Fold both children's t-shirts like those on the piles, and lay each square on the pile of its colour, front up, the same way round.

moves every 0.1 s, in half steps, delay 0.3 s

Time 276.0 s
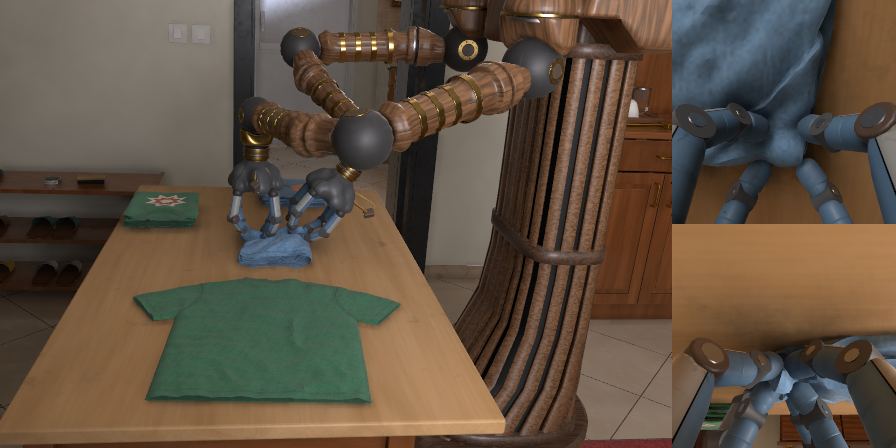C519 R488632635441580494450458424010t500485675i514499674m500515674r484499675e485532720 L463632635500600500435500424036t500528677i528500677m500473676r473500676e520556547

L502504498t500501501i502500501m500498501r498500501
Lt500502501i503500502m500497502r497500502
L502504498t500502501i503500502r497500502
L502504498i504500502m500498501r497500501
L502506498t500502501m500498501r497500501
Li504500502
Lm500498501
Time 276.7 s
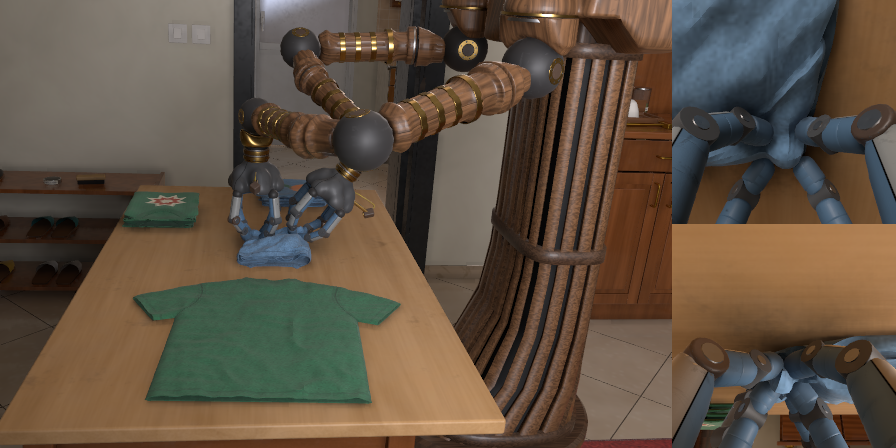C519 R488631635441580494450458424010t500485675i514499674m500515674r484500675e485532720 L463633635500600500435500424033t500527677i526500676m500474677r474500677e520556547

Lt500501501i503500502m500500501r500500501
Lt500498499i499500500m500504498r505500498
L502506496t500496498i497500499m500507497r507500497
Lt500492496i490500496m500513494r513500494
L502504496t500488494i484501492m500518491r517500491
Lt500484492i477501487m500523486r522500487
L502504496t500486493i479500488m500520487r519500488
Lm500519488
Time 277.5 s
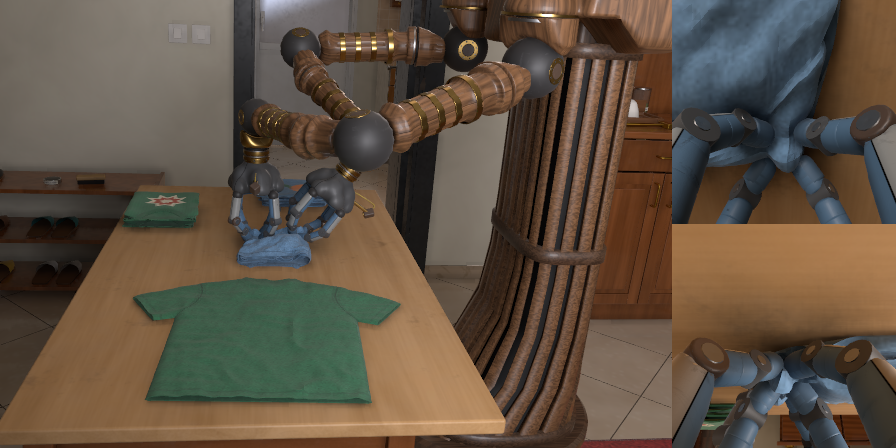C519 R488632635441580494450458424010t500485675i514499674m499515674r484500675e485532720 L463633634500600500435500424026t500524676i523499675m500478676r478500675e520557547

Lt500489494i482500489r517500490
L502504498i481500489
L502506498i482500489
Lt500490494m500518489r516500490
Lt500489494m500519488
Li481500488m500520488r517500489
L502506496
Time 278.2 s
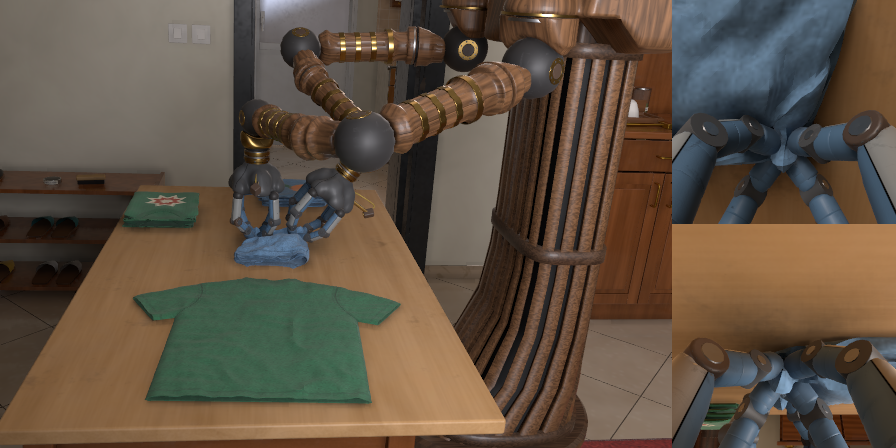C519 R488632635441580494450458424010t500485674i514500674m499515674r484500675e485532720 L463634634500600500435500424012t500516673i516500673m500484673r487500672e520557546

Lt500488493i480500488r518500489
L502506496m500520487
L503506494m500521487
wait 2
L502506496r519500488
L503506494
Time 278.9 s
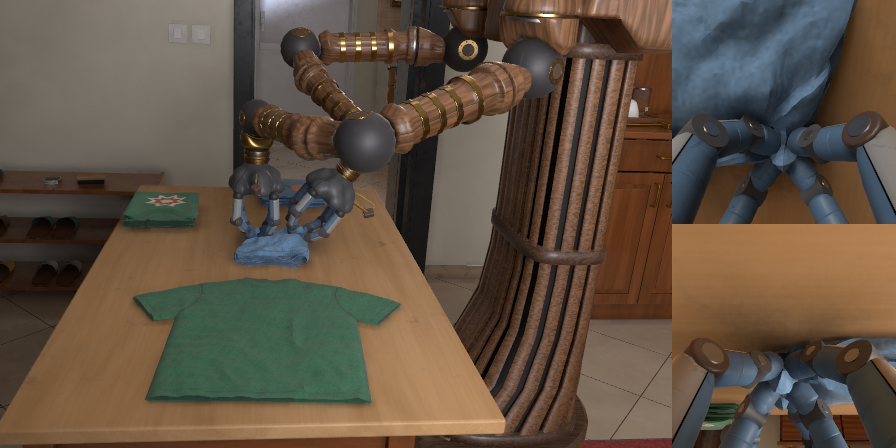C519 R488632635441580494450458424010t500485674i514500674m499515674r484500675e485532720 L464634633500600500435500424011t500516673i516500673m500485674r487500672e521557546

hold
L503506494
hold
hold
hold
L502508496
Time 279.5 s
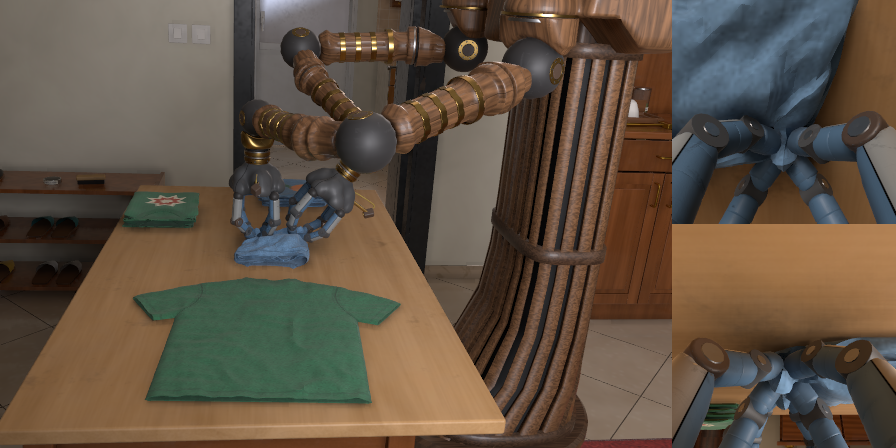C519 R488632635441580494450458424010t500485674i514500674m499515674r484500675e485532720 L464634633500600500435500424011t500516674i516500673m500485674r487500673e521557545

hold
L502506496i480500487
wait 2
R502498500 L502502496503500494500
R502494500504500498500 L503498494503500488500
R502492498506500497500 L501494494505500486500t500487493
R502490498504500496500 L500490498505500486500m500521486
R500488498505502494500 L500486498505500486500i479500487
R500486498507502495500 L500484498507502487500m500522486
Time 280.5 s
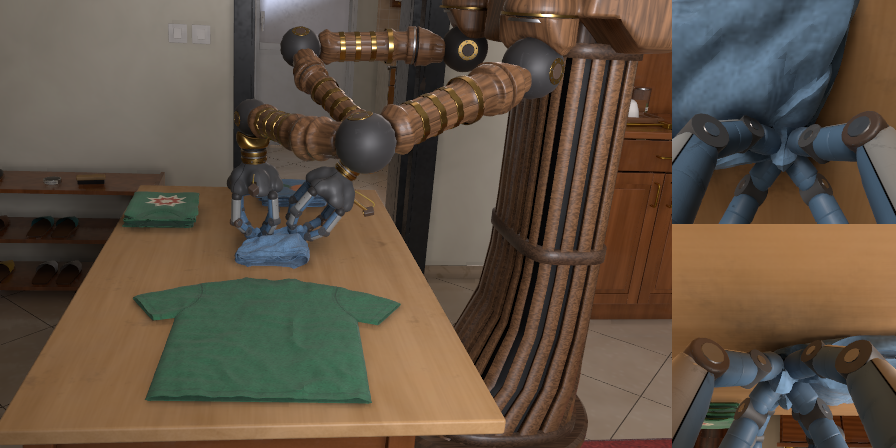C519 R488631635442581496450460424010t500485674i514500674m499515674r484500675e485531720 L464633632506600502435505424011t500516674i516500673m500485674r487500673e521557546

R500484498509500493500e500472500 L500482498509502489500t500487492r519500487e495498506
R500482498509500491500e500470502 L500480498509500487500r520500487e493494507
R500480498509502491500e500474502 L502476498509500487500e491492509
R500476498511502489500 L500474498511502487500i478500486e491492509
R500474498511502487500 L500474496511502485500
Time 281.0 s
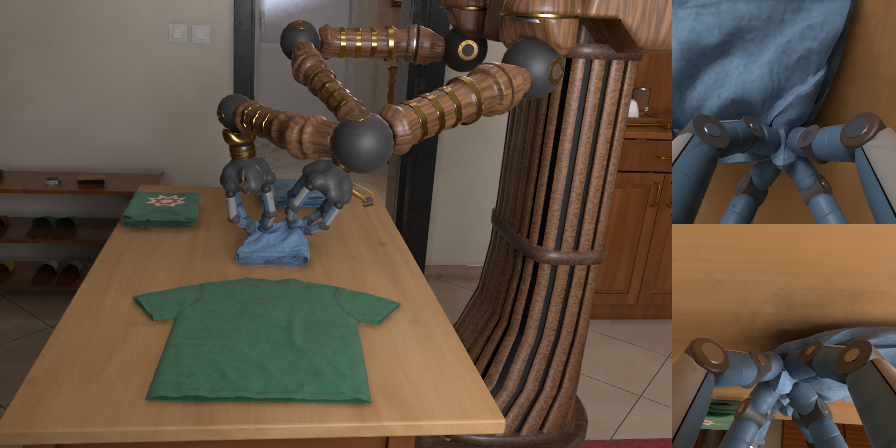C519 R488627635447585501447468422010t500485675i514500674m499515674r484499675e485527719 L464628632518598509436518425010t500515674i516500674m500485674r487500673e520557547

R500472496511502489500 L500472498511502487500
R500472498513502491500 L500470498511502489500
R502470498513502491500 L500470498513502489500m500523485
R500470498513502493500 L500468498513502493500
R500470498512500497500e503472488 L500470498510500497500
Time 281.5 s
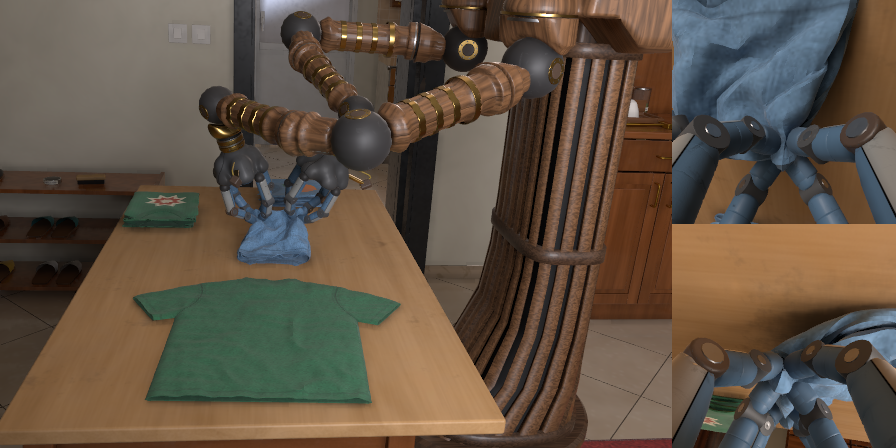C519 R488619635456589511443481420010t500485675i514499674m499515674r484499675e485522718 L464620633531593518438534429010t500515674i515500674m500485674r487500673e519556548

R500468500510500499500e505466486 L500468500510500499500t500486492
R502466500510500501500e505470488 L502466500510500499500
R502466502512500501500 L500464500512498501500
R500464504512498501500 L500464502512498501500e501488494
R499464506512498501500 L500464504512498501500r521500486e498486496
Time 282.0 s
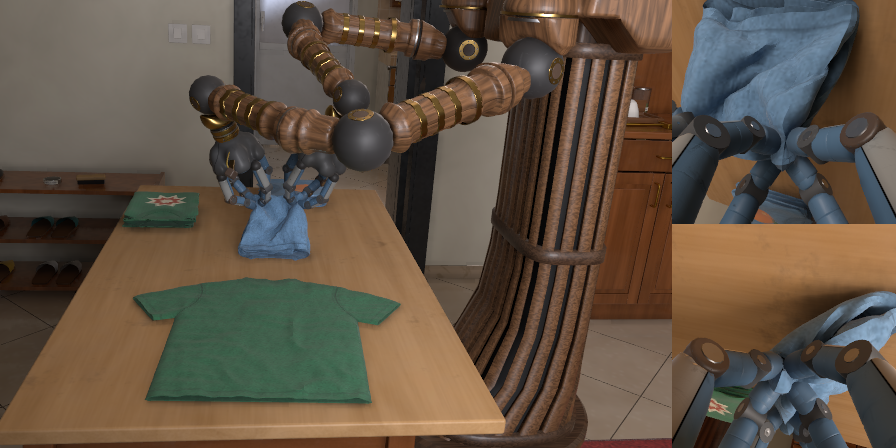C519 R487610636460589520442492419010t500485675i514499674m499515674r484499675e486515714 L464611633535590528439544434010t500515674i515499674m500485675r487500673e520556547

R499464508512498501500 L500464504510498501500
R499466506510498501500 L500464504510496501500
R499466508510496501500 L498464504510496501500
R497468510510496503500 L499468506510496499500
R497470510510496503500e506470501 L499470506510496501500
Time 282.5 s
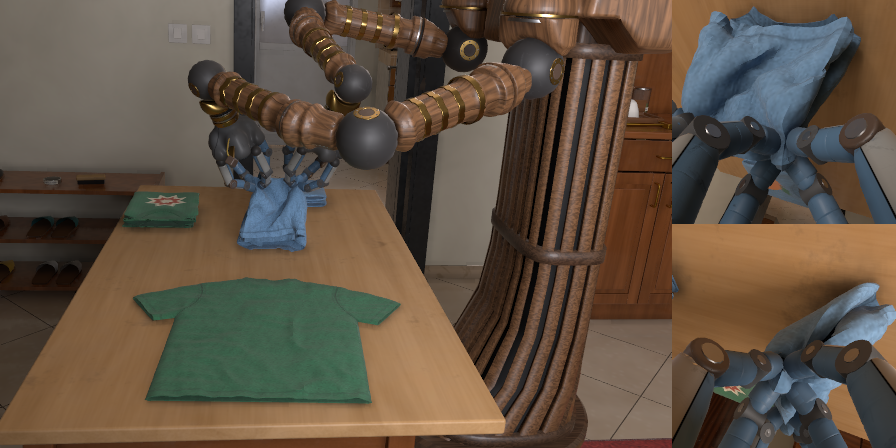C519 R487600638459586529444501417010t500485675i514499674m499514674r484499675e487508711 L463601635533587537440550437010t500515674i515499674m500485675r487500673e521555544

R499474512508496501500e506472505 L497474508508496501500
R499474512508496501500e505472509 L497474508508496501500
R497478516508494501500 L497476510508494501500
R494478518508494503500 L497478512506492501500
R494478522506492503500 L497480514506492501500
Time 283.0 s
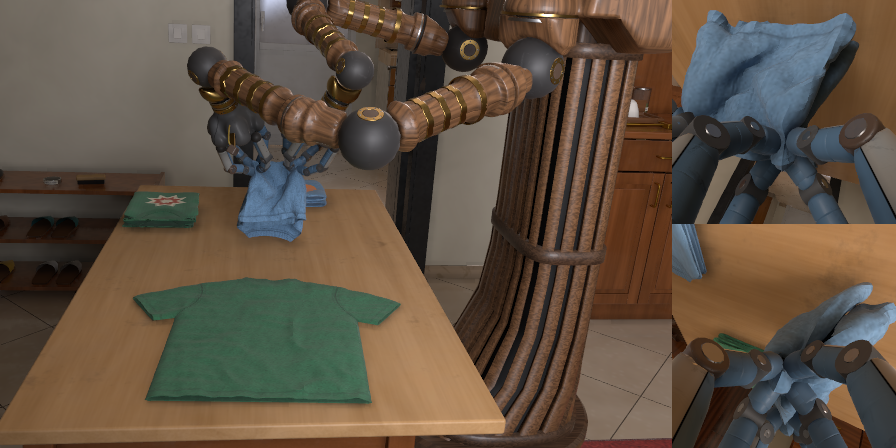C519 R485591641456583534447507415010t500485675i514499674m499514674r484499675e488502711 L462592637531583546442555439010t500515674i515499674m500485675r487500673e522554543

R494480524506492501500 L495480516506492501500e496490502
R494482526506492501500 L495482516506490501500
R494484524506492501500 L497482514504490500500
R499490514 L499490508
R502498502
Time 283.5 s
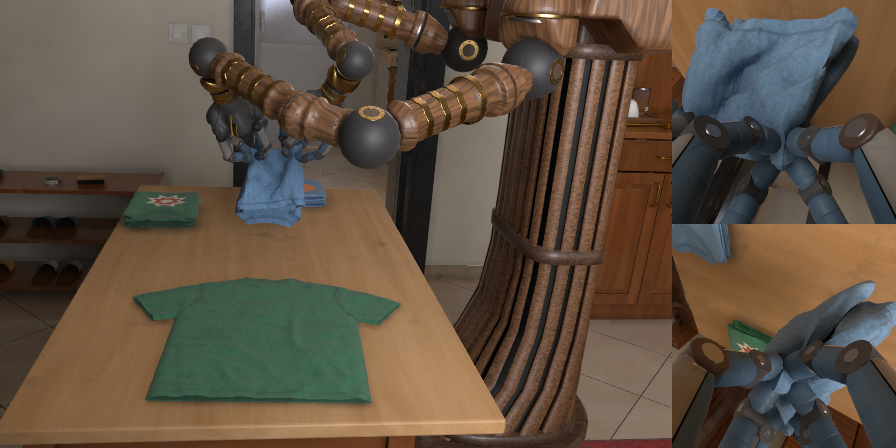C519 R483585648453581535453511412010t500485675i514499674m499514674r484499675e489496716 L460585642526581553447558438010t500515674i515499674m500485675r487500673e522554542

L500502498502500502500
R502502496500498502500
hold
R502500500500500500500
hold
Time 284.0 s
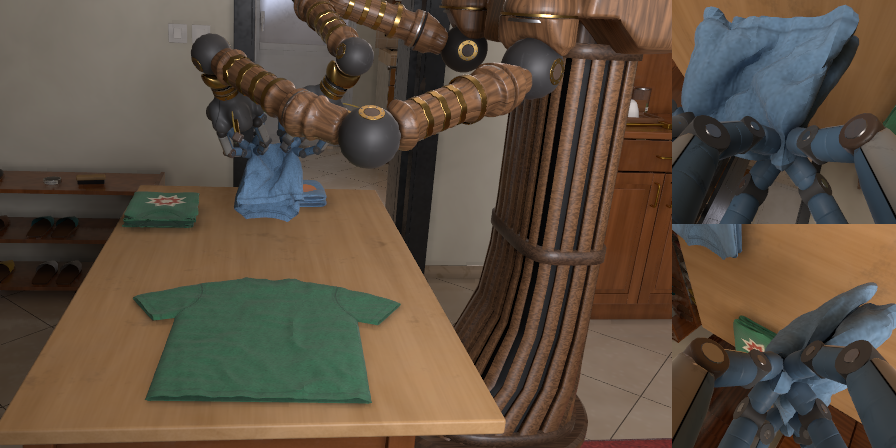C519 R482583650452580535456512411010t500485675i514500674m499514674r484499675e490494719 L459584644524580555448558437010t500515674i515499674m500485675r487500673e522554542

hold
hold
hold
hold
hold
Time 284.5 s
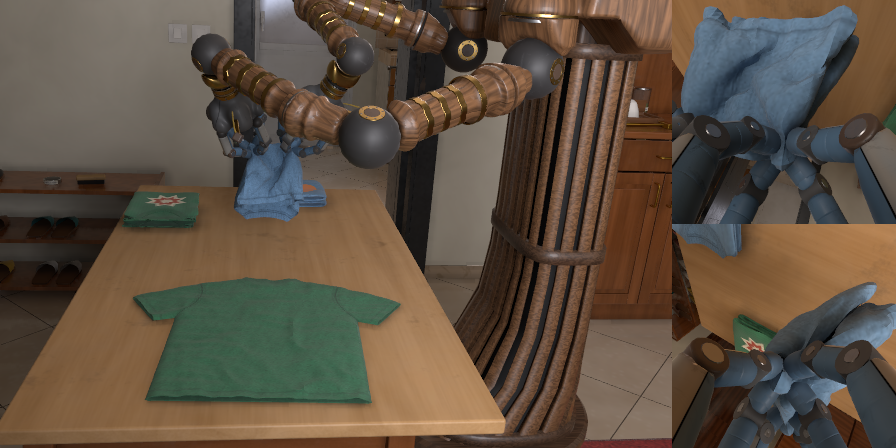C519 R482583650451580535456512411010t500485675i514500674m499514674r484499675e490494720 L459584644524580555448558437010t500515674i515499674m500485675r487500673e522554542

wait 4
B498498500
B493492500
L504498498 B485482500
L506496501500500500500 B477472500
B470464500
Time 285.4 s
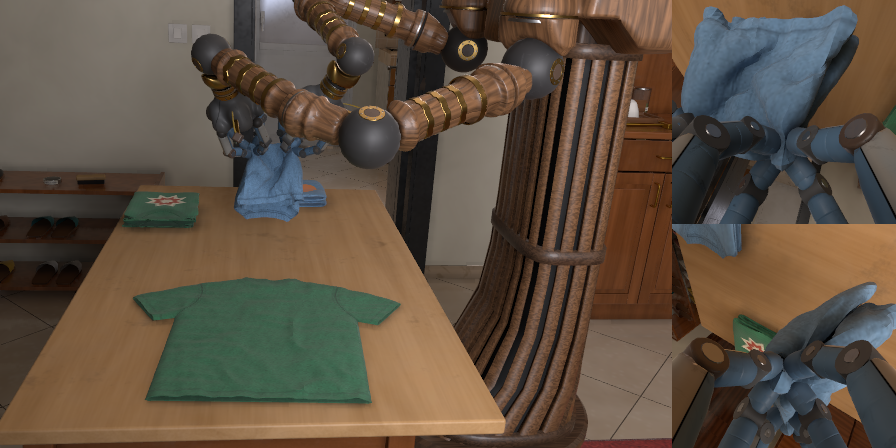C519 R482583650451580535456512411010t500485675i514500674m499514674r484499675e490494720 L459584644524580555448558437010t500515674i515499674m500485675r487500673e523554543

B465457500
B462453501
B461452500
L502502500 B461453499
B463455499
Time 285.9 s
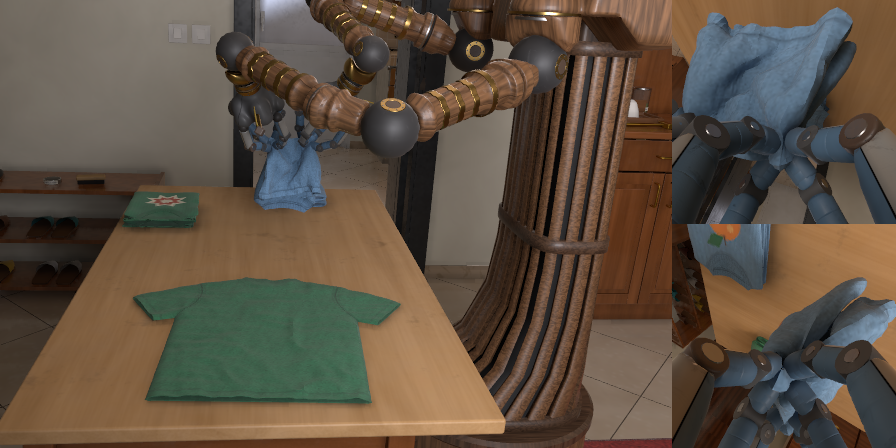C519 R494583669451580534456512411010t500485675i514500674m499514674r484499675e502494733 L471583662524581554448558437010t500515674i515499674m500485675r487500673e536554557

B467459499
B473466500
B479475500
B487484500
hold
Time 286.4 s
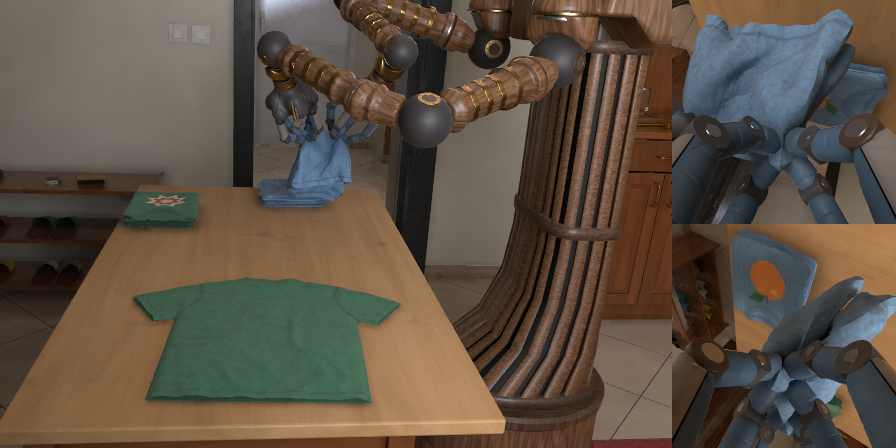C519 R512582696451580534456512411010t500485675i514500674m499514674r484499675e520494759 L490583689524580554448558437010t500515674i515499674m500485675r487500673e555555584

hold
hold
hold
hold
hold
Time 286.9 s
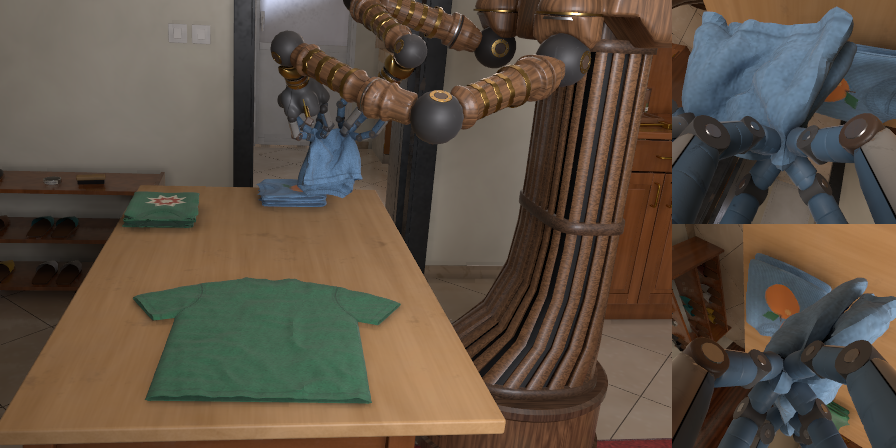C519 R517583703451580535457512411010t500485675i514500674m499514674r484499675e525494767 L495583696524580555448558437010t500515674i515499674m500485675r487500673e560555592

hold
hold
hold
R502500496 L502500498m500524484
R504500498
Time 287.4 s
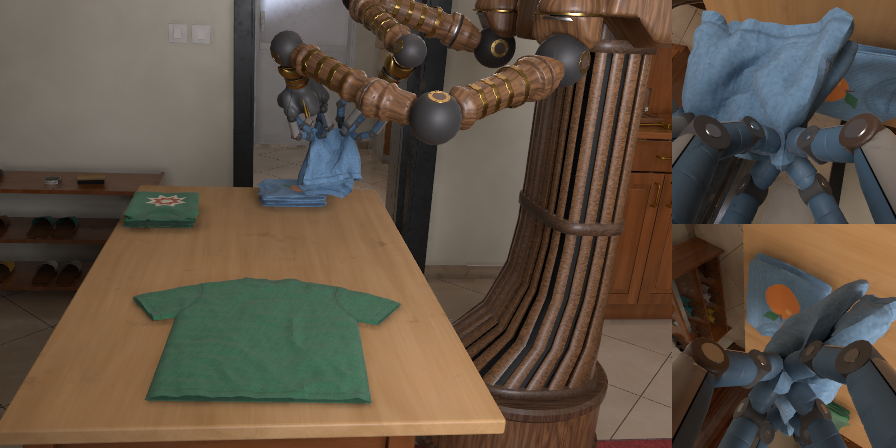C519 R518582703451580535456512411010t500485675i514500674m499514674r484499675e525494768 L495583697524580555448558437010t500515674i515499674m500485675r487500673e560555592

hold
hold
hold
hold
hold
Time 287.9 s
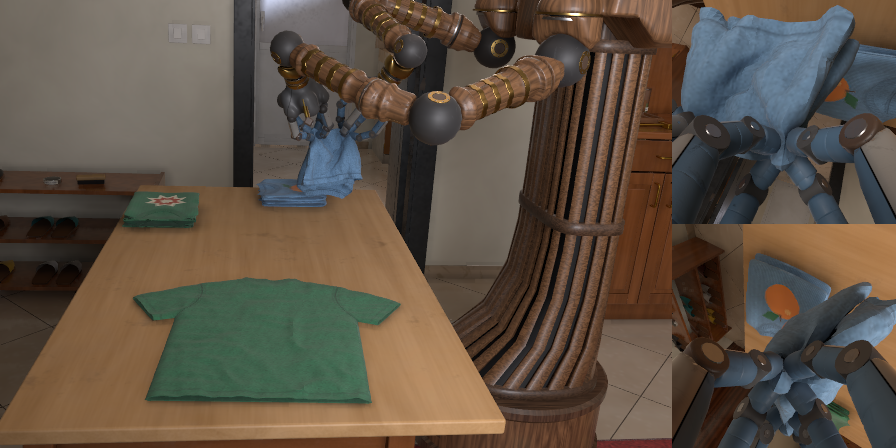C519 R518582703451580535457512411010t500485675i514500674m499514674r484499675e525494767 L495583697524580555448558437010t500515674i515499674m500485675r487500673e560555592

hold
hold
hold
hold
hold
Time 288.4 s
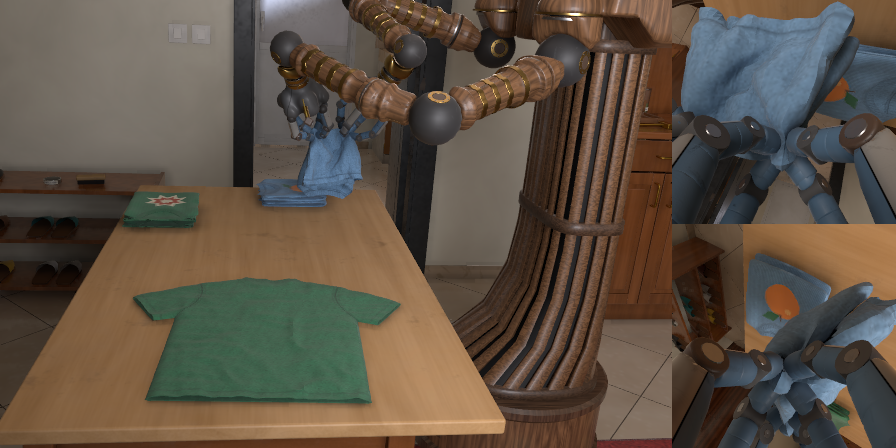C519 R518582703451580535456512411010t500485675i514500674m499514674r484499675e525494767 L495583697524580555448558437010t500515674i515499674m500485675r487500673e560555592

hold
hold
hold
hold
R500502498
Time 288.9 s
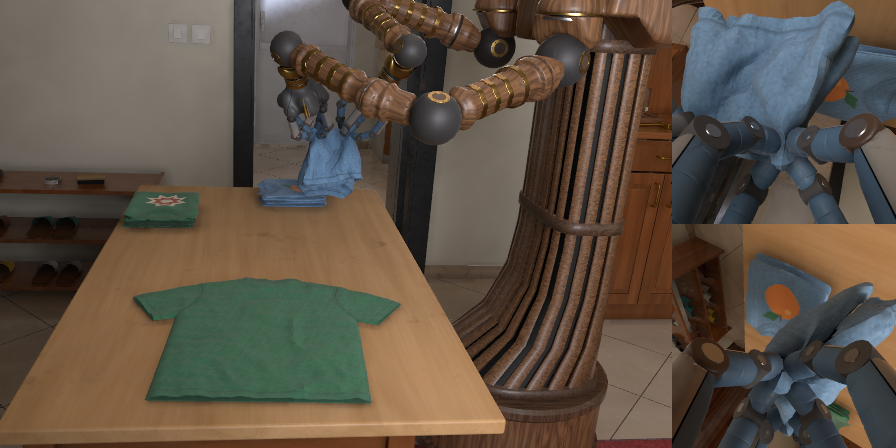C519 R518582703451580535456512411010t500485675i514500674m499514674r484499675e525494767 L495583697524580555448558437010t500515674i515499674m500485675r487500673e560555592

R492500503504496500500 L494498499504494500500
R483500509508490501500 L486496501508490501500
R477500510508488503500 L482496500508488503500
R475498512508488503500 L480496502508488503500
R475496514510486503500 L480496502510486503500
R473498514510486503500 L478498502510484505500
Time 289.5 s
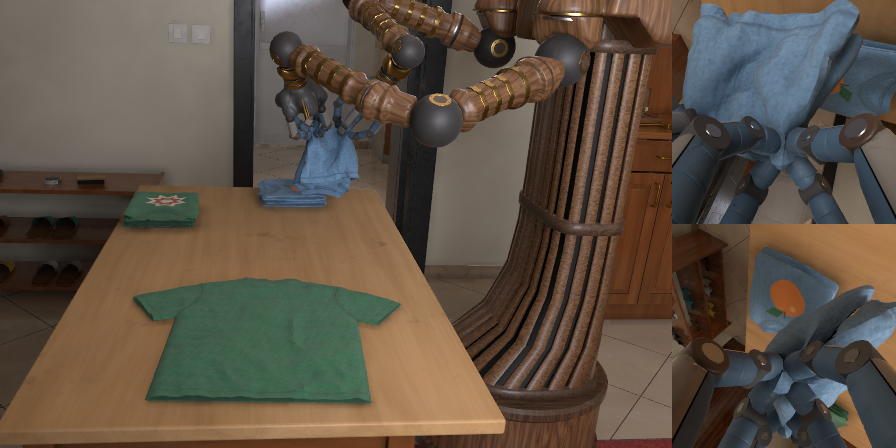C519 R515582705449579535461515409010t500485675i514500674m498514674r484499675e526494768 L492582697521578558451560437010t500515674i515499674m500485675r487500673e561556592

R473498514508486505500e505478557 L476498500508484505500
R469498513508484505500 L476498502508484505500
R467498515510482505500t500514491 L476496502510484505500e487498515
R466498517510482505500 L476498502510482505500
R466498517508482505500r524502484 L474500502510482505500i478500486
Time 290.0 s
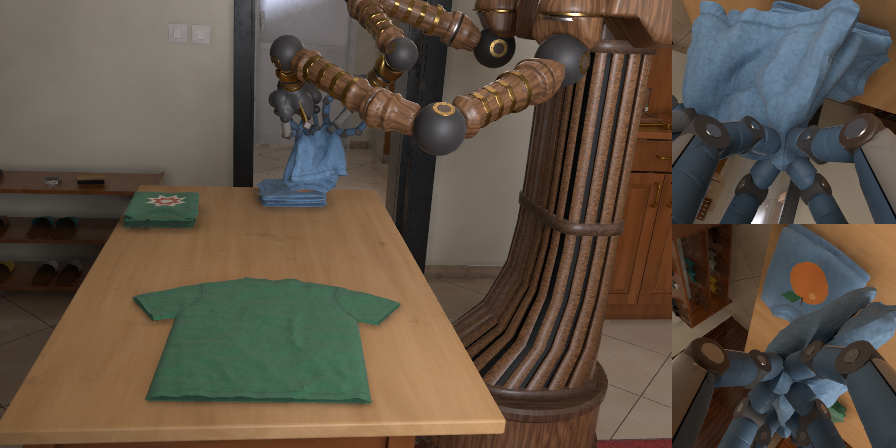C519 R506581709442574534473521406010t500485675i514500674m498514674r484499675e526491772 L485581699509574566458563435010t500515674i515500674m500485675r487500673e563560591

R464498517507482507500 L474500502510482505500
R460498519509480507500e501498578 L472498501509480507500
R456498520509478507500e498514590 L470498503509476507500
R452500520507476509500e501516599 L465500505509474507500
R448502521507474509500e503524605 L463500505509474509500
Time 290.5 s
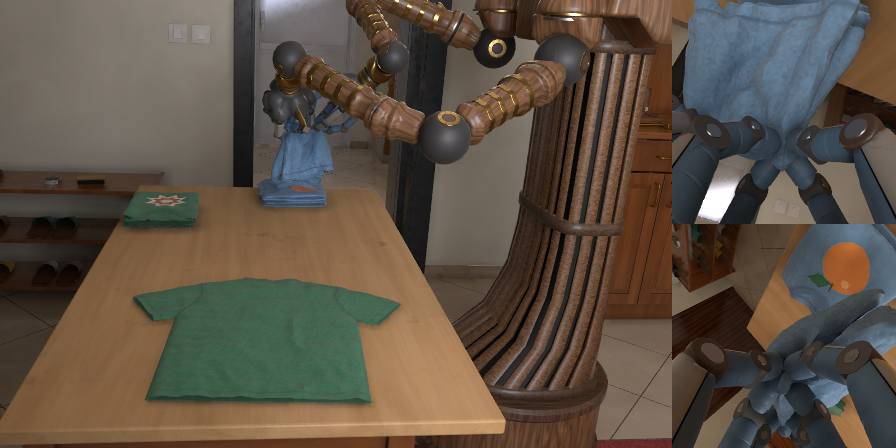C519 R496580714433568529488528405009t500486674i514500674m498514674r484498675e527487779 L477580700494569573466567434010t500515674i515500674m500485675r487500673e565564590

R446500525509474509500e508514607 L461500505509472511500
R444500525507472511500e514516612 L463500507507472511500
R442500523507470511500e518524618 L463500505507472511500
R440500523507470511500 L463500507507470511500
R440498523505470512500 L463502507507470511500
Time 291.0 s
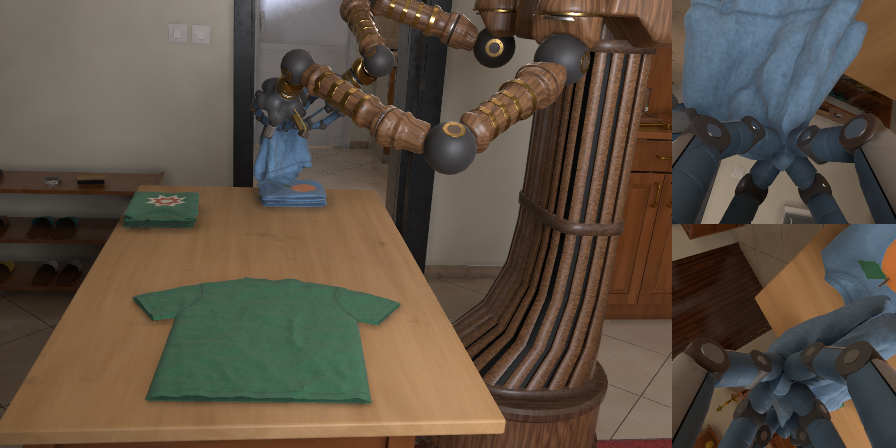C519 R480579720423562517509536407009t500486674i513500674m498514674r484498675e526492795 L465580702471561573477570433010t500515674i515500674m500485675r487500673e569569590

R442498521505472512500 L465500507507472511500e478500526
R446500517503474510500 L469502505505472510500
R448502515503474510500 L471502505503474510500
R453502514503476508500 L473502506503476508500
R457502514501476508500e533504579 L475504506503478508500t500486491
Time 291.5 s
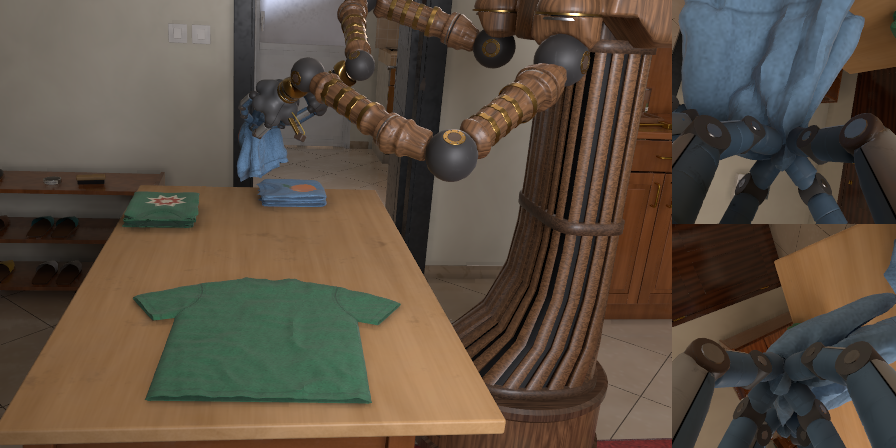C519 R463579726415553498529543415009t500486674i513501674m497514674r484498675e529494813 L454579705447553566489573432010t500515675i515500674m500485675r487500673e570574591

R457502512501478508500e530512573 L480504504503478508500
R459504510501478508500e528518571 L480504504503478508500
R461506509499478508500e526522565 L478506504501478508500
R459506510499480508500 L479508506501480508500
R461508509499480508500 L482508504501480508500
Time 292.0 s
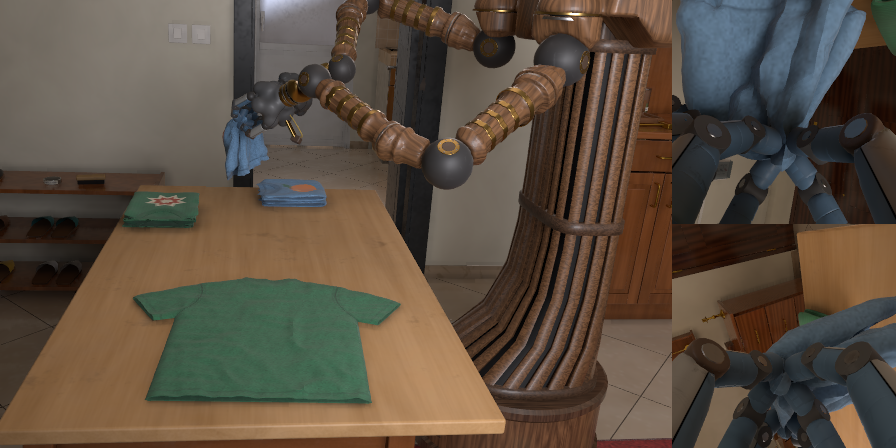C519 R450579729414547481543548424009t500486674i513501674m497514674r484498675e533495825 L445579706430547554498574433010t500515674i515500674m501485675r487500673e569579596

R463508509499482508500 L482508504501480508500
R465508507499482506500 L482510504499482508500
R467508505499482506500 L484512505499482506500
R470508503499482506500 L486510503499482506500
R472508503499484506500 L488510503499484506500
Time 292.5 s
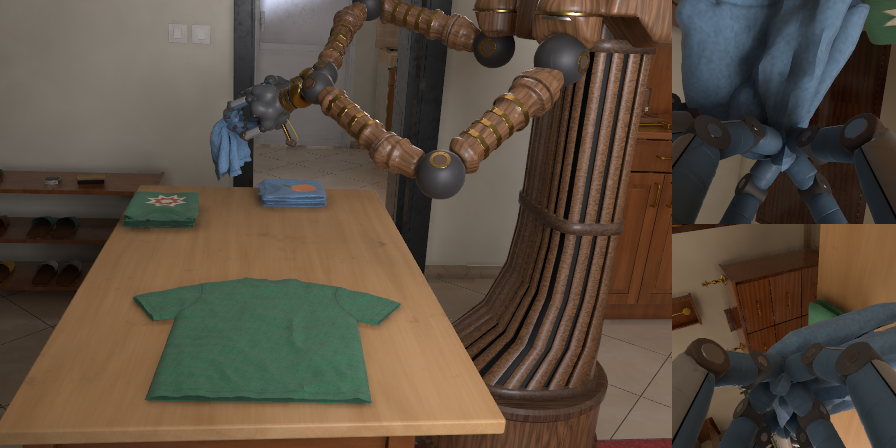C519 R439581731416541465553552433009t500486674i513501674m497514674r484498675e536500833 L439581708418541540505575434010t500515675i515500674m501485675r487500673e568588605

R484506503 L494506499
R496502498 L500504498
hold
hold
L502500496500498500500
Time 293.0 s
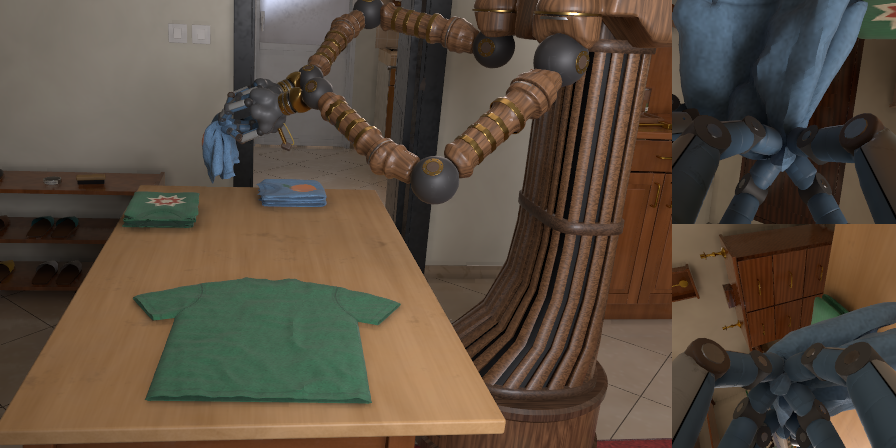C519 R433583733419538455559554440009t500486674i513501674m497514674r484498675e537506838 L435583709412538529510575434010t500515675i515500674m501485675r487500673e567593614

hold
L502502498
hold
hold
hold
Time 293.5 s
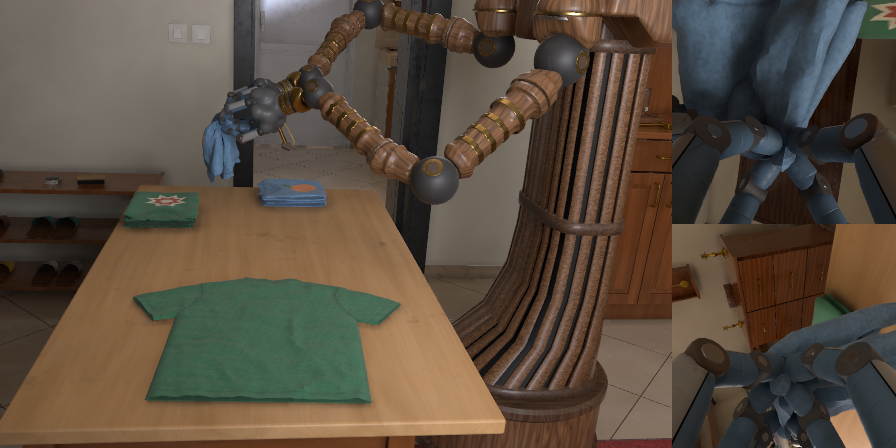C519 R432583732419538455559554440009t500486674i513501674m497514674r484498675e537507838 L435582709412538529511575434010t500515675i515500674m501485675r487500673e567593614

hold
hold
hold
hold
hold
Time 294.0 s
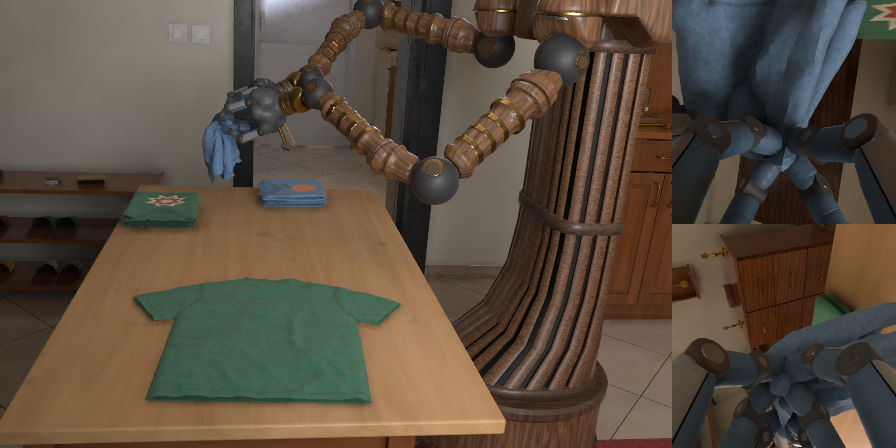C519 R433583732419537455559554440009t500486674i513501674m497514674r484498675e537507838 L435583709412538529511575434010t500515675i515500674m501485675r487500673e567593614

hold
hold
hold
hold
hold
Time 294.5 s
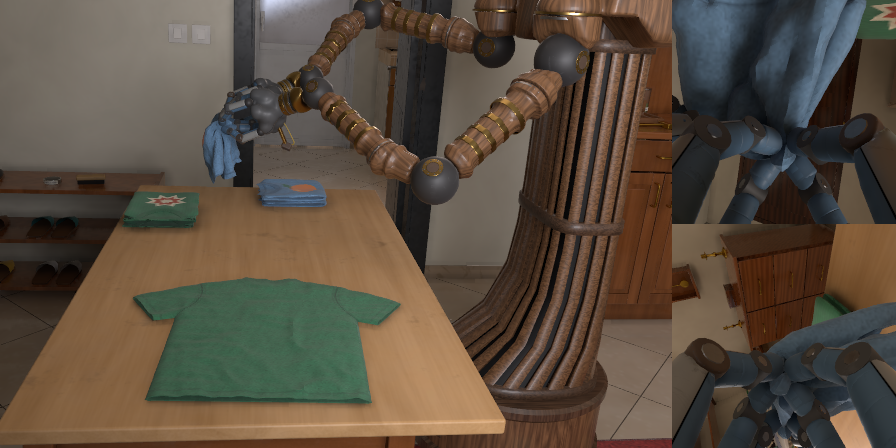C519 R432583732419538455559554440009t500486674i513501674m497514674r484498675e537507838 L435583709412538529511575434010t500515675i515500674m501485675r487500673e567593614

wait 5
R508508499 L508508497
R514516499498498500500 L514516497
R516518497 L516520497
R516518497500500500500 L516520497e490500519
R518520498 L518522498e490502517
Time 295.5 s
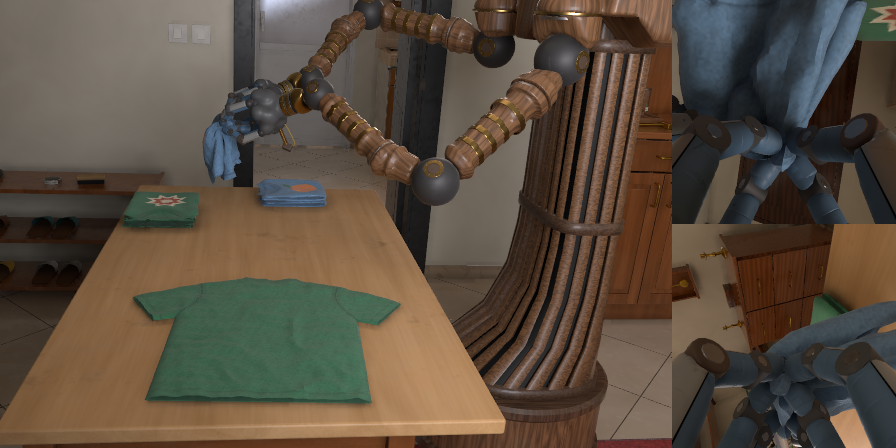C519 R434584732419538455559554440009t500486674i513501674m497514674r484498675e537507838 L436584709412538529511575434010t500515675i515500674m501485675r487500673e567594614

R520520498 L520522498
R520520498 L522520498
R520518500 L522520498
R522520500 L522524498
R524522498 L524522500
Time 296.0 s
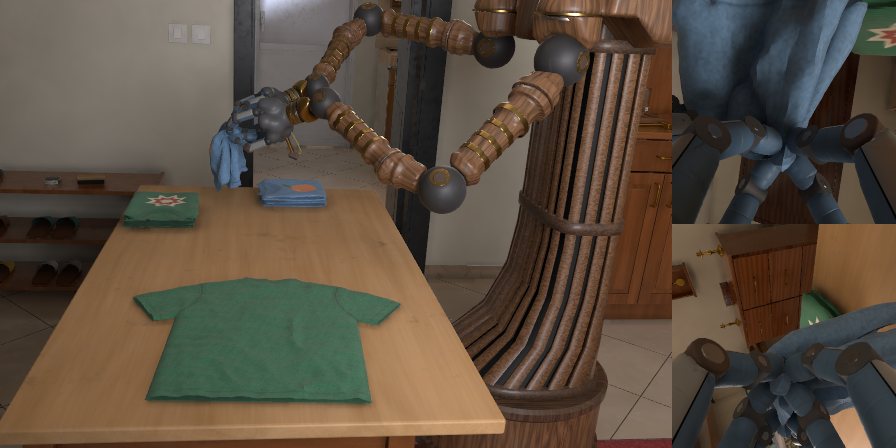C519 R438589732419537454559554440009t500486674i513501674m497514674r484498675e538512841 L440589709412538529510575434010t500515675i515500674m501485675r487500673e571598614

R526520500e521528534 L526522498
R528520501 L528522499
R530520499 L530520499
R528520501 L530522501
R528518501 L530520499
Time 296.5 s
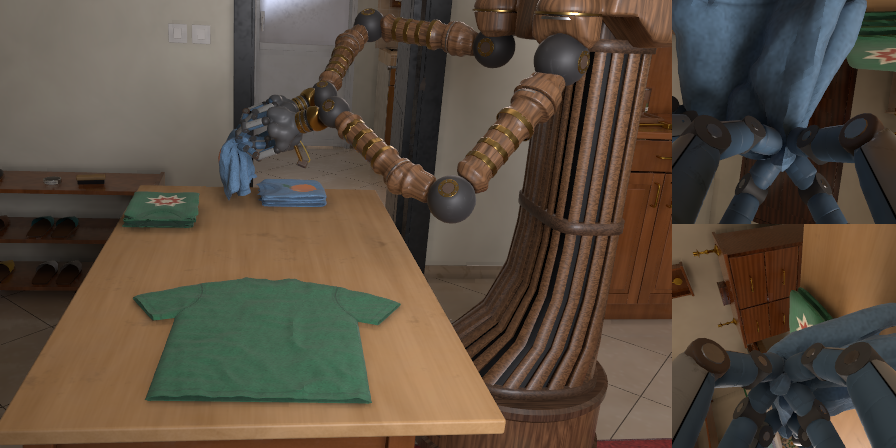C519 R444595733419537454559554440009t500486674i513501674m497514674r484498675e539517844 L447595710412538529511575434010t500515675i515500674m501485675r487500673e577604614

R530518499 L530520501502500498500
R532518499500500498500 L530520499
R532518501 L532520499500500498500e495506516
R530516501500500498500 L532518499
R530516499500500498500 L530518499500500498500
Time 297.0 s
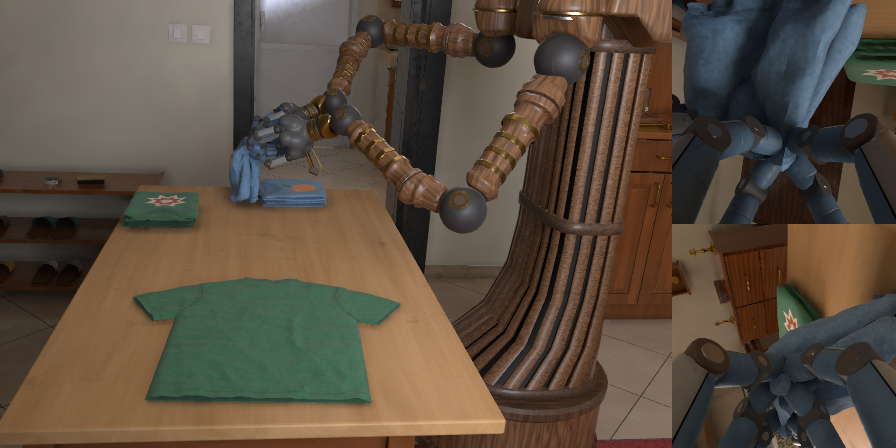C519 R452600734419538454559553440009t500486674i513501674m497514674r484498675e541522847 L455600711412538529511575435010t500515675i515500674m501485675r487500673e584610615

R530518499500500498500 L530520501500500496500
R530518501500500498500 L530518499
R530516501500500498500 L532518499500500498500
R530516499500500496500 L532518501500500496500
R528516501500500496500e525504530 L530518501500500496500
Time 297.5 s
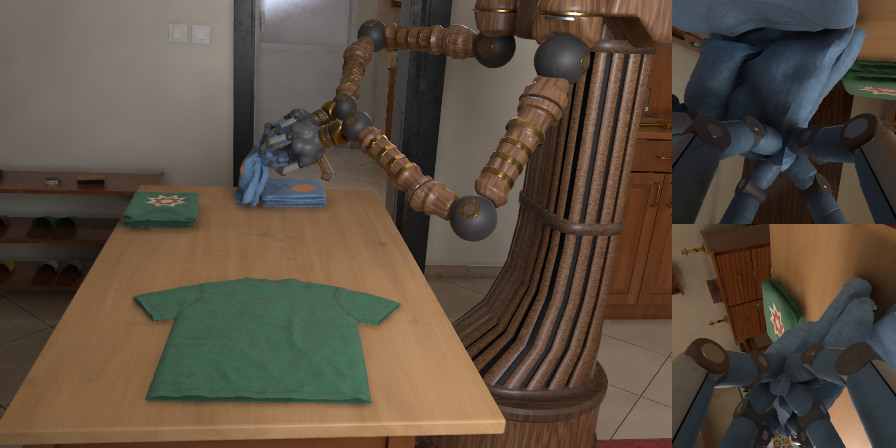C519 R461605735420539454560552440009t500486674i513501674m497514674r484498675e543526849 L463605711413540529513575435010t500515675i515500674m501485675r487500673e591615615

R528516501500500496500e525504530 L528518499500500496500
R528514499500500496500e527508533 L528516499500500496500
R526514500500500496500e529514533 L528516501500500496500
R526514500502500496500e529512535 L526516500501500494500
R524512500502500496500e529508535 L524516498
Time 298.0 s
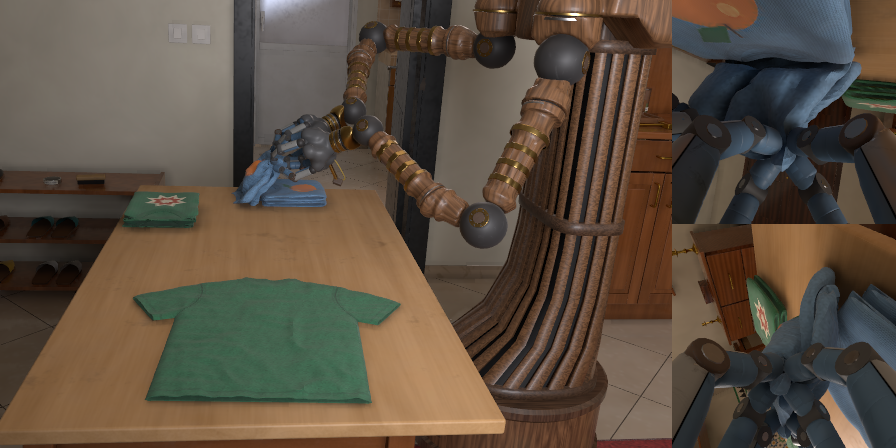C519 R469609736422542455562550440009t500486674i513501674m497514674r484498675e544527851 L471609712414542529515575435010t500515675i515500674m501485675r487500673e598619616

R522512500500500496500e527506531 L524516498500500496500
R522512500500500496500e527506531 L524514498501500494500
R522512500500500496500 L522514498
R520512500501500494500 L522514498500500496500
R520510500501500494500 L520512498501500494500
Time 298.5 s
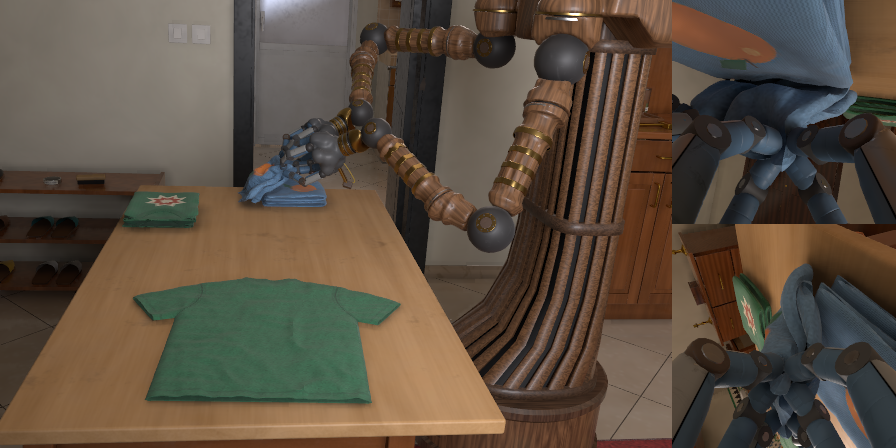C519 R475613736423545455564548440009t500486674i513501674m497514674r484498675e545528852 L477613713416545529518574436010t500515675i515500674m501485675r487500673e602622617

R518510498500498496500 L518512498501500494500
R512506497 L512508497
R504502498500500498500
hold
hold
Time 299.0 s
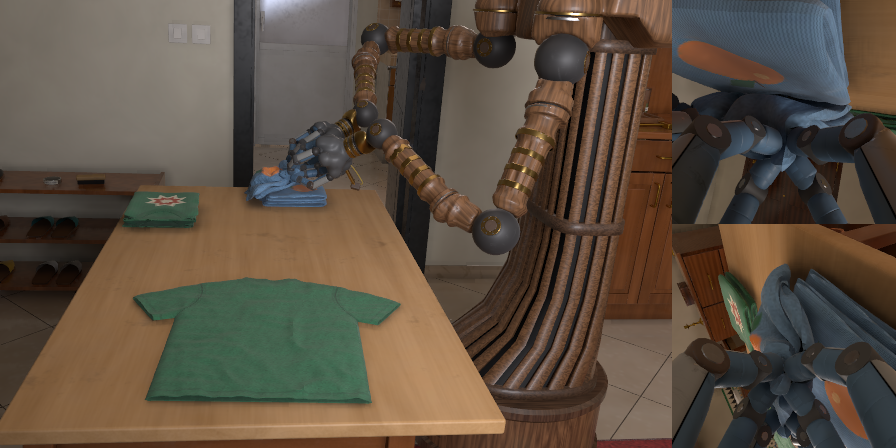C519 R480616737425549455566546440009t500486674i513501674m497514674r484498675e546529853 L482616714418549529521574436010t500515675i515500674m501485675r487500673e606623618

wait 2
L504504496
R502498496
hold
R500500496
hold
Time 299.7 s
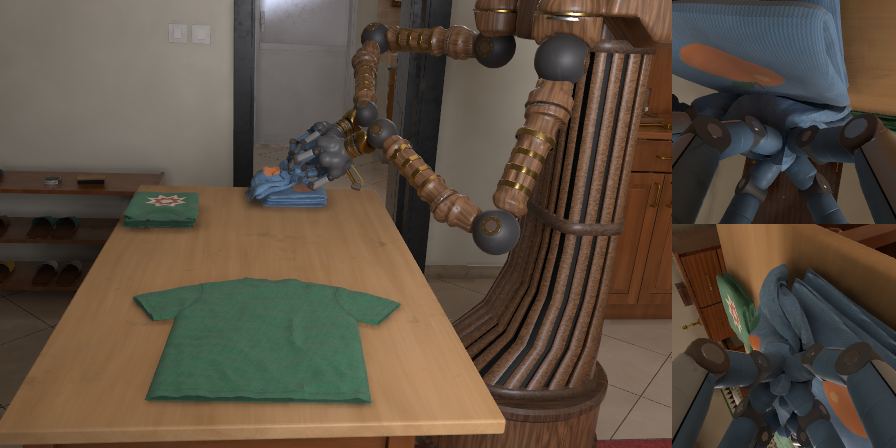C519 R480616737426549455566545440009t500486674i513501674m497514674r484498675e546528853 L482616714418549529521574436010t500515675i515500674m501485675r487500673e606624618

hold
hold
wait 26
R508504499 L510506495500502498500e471490507
R516508499502500498500 L518508496
R518508498502500496500 L518508496500502496500
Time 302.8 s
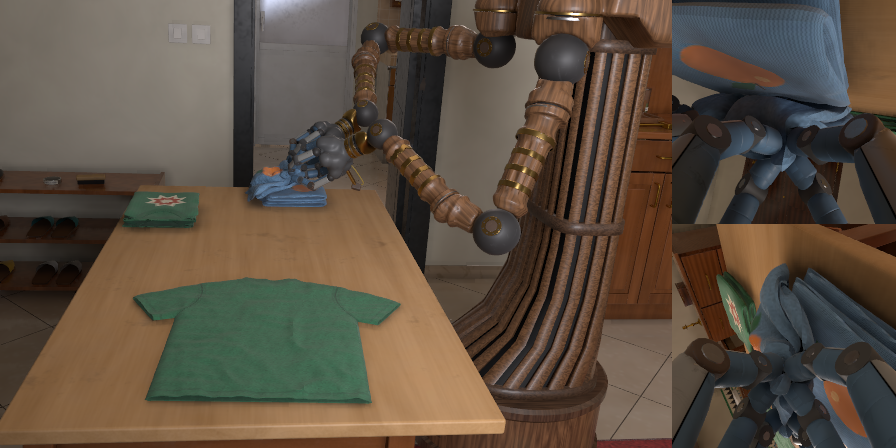C519 R480616737426549455566545440009t500486674i513501674m497514674r484498675e546528853 L482616714418549529521574436010t500515675i515500674m501485675r487500673e606624618

R518506498500500496500 L518510498501500494500
R516506499500500496500 L516510497501500494500
R514508499501500494500 L516510497
R514508497 L516510497500500496500
R514506497500500496500 L516510497501500494500
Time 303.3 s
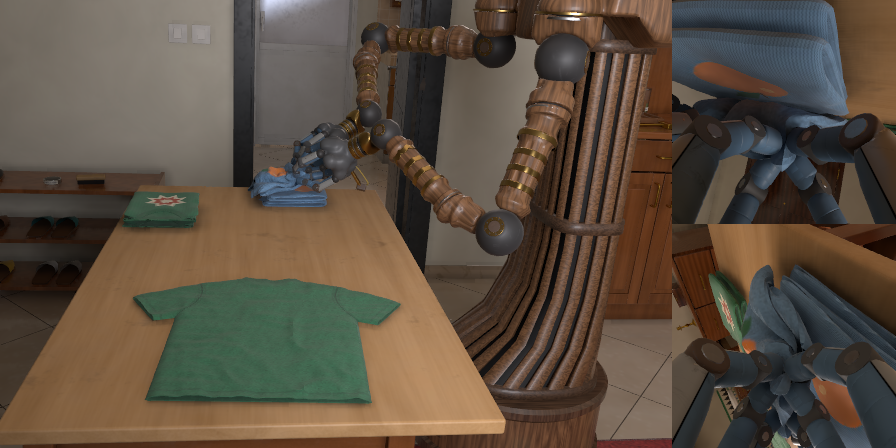C519 R484617737427551455567544441009t500486674i513501674m497514674r484498675e546528853 L486617714420551530523573436010t500515675i515500674m501485675r487500673e607623617

R514506499501500494500 L516508497501500494500
R514506499 L516508497498500496500
R514506497500500496500 L514510495498500496500
R512506497500500496500 L512508495500500496500
L508506497
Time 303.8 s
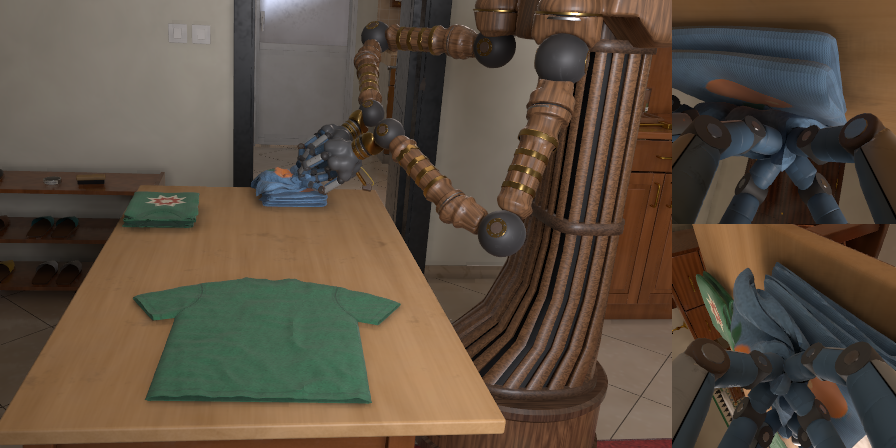C519 R488619738429555455569541441009t500486674i513501674m497514674r484498675e546527853 L490620714422555531526572436010t500515675i515500674m501485675r487500673e609624617

R504502498500500498500 L504504496500500498500
R502502498
hold
hold
hold
